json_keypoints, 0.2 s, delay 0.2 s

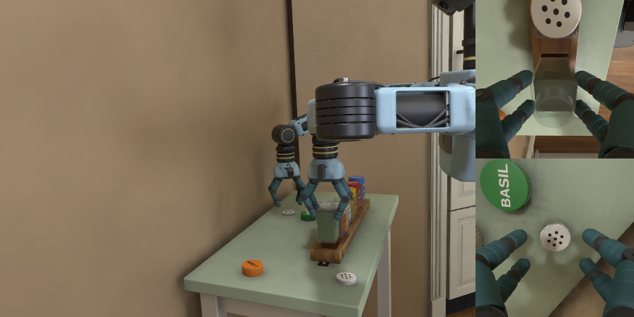R 559 -226 48, -1 1 -100, 91 41 0, 56, tips 18 -36 131, 19 36 131, -19 36 131, -19 -37 131. L 385 87 116, 0 0 -100, -99 10 0, 40, tips 19 27 130, 19 -29 131, -19 -29 131, -19 28 131. Base. Camera 242 1046 420, 35 -92 -17, -94 -34 -7
{"right": {"points": [560.0, -226.9, 167.9, 524.5, -241.6, 48.1, 593.6, -210.8, 47.7], "thumb": [18.5, -35.8, 130.5], "index": [18.6, 36.0, 130.9], "middle": [-18.6, 36.2, 131.0], "ring": [-18.6, -36.5, 131.3]}, "left": {"points": [384.8, 86.9, 235.5, 355.0, 90.3, 115.5, 414.7, 84.1, 115.5], "thumb": [18.5, 27.2, 130.4], "index": [18.6, -29.0, 131.0], "middle": [-18.6, -28.6, 130.7], "ring": [-18.6, 27.6, 130.9]}, "base": [0.0, 0.0, 0.000]}

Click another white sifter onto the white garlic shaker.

{"right": {"points": [560.2, -226.2, 166.9, 525.7, -241.5, 46.9, 595.0, -210.7, 47.0], "index": [18.6, 35.8, 130.9], "middle": [-18.6, 36.7, 131.0], "ring": [-18.6, -36.8, 131.2]}, "left": {"points": [384.5, 87.0, 236.1, 362.1, 89.7, 116.1, 406.8, 84.9, 116.1], "thumb": [18.5, 11.1, 125.9], "index": [18.6, -3.0, 122.4], "middle": [-18.6, -3.7, 123.1], "ring": [-18.6, 3.4, 123.1]}, "base": [0.0, 0.1, 0.000]}
